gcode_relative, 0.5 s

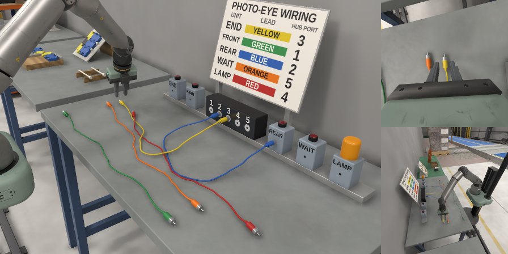R 589 305 54, 4 34 -94, 99 -13 0, 27. Base. Camera -7 -968 573, 54 72 -44, 80 -60 0

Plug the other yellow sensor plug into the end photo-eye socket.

G91 G1 X0.3 Y6.2 Z-32.9 A0.0 B0.0 C0.9 S26.8
